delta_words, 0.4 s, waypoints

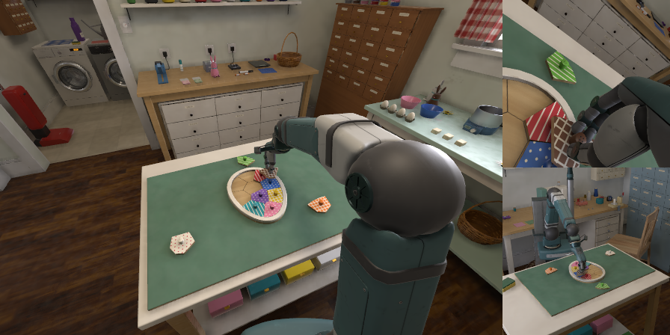R 71 497 571, -1 100 -8, -13 8 99, 10, tips 15 33 124, 24 58 125, 6 58 125. Base. Camera 574, 0 66 75, 100 0 0

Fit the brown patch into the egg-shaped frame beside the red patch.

R left 80 away 10 ccw 7 tipleft 1 close 10t500504499i500500500m500498499 B500500500
